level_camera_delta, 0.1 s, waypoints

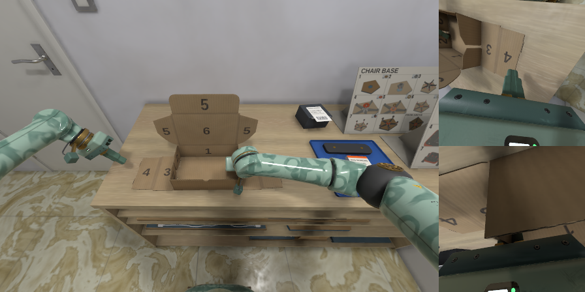R 76 539 384, 0 83 55, -100 0 -1, 2. L -363 487 368, 55 83 1, -83 55 0, 0. Base. Head 0 48. Camera 566, 0 74 67, 100 0 0

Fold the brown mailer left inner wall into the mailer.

R500504500501501500498 L500510500500500501501 B500501500 E498501
